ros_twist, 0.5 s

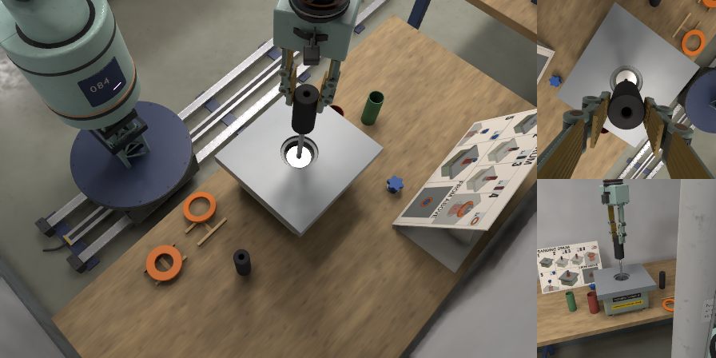R 697 186 395, 0 0 -100, -89 -46 0, 49. Camera 995 -232 1113, -29 30 -91, 72 69 0

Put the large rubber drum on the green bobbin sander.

twist: {linear: {x: 0.006, y: -0.005, z: -0.034}, angular: {x: 0.00, y: 0.00, z: 0.00}}
gripper: {position: 0.039}
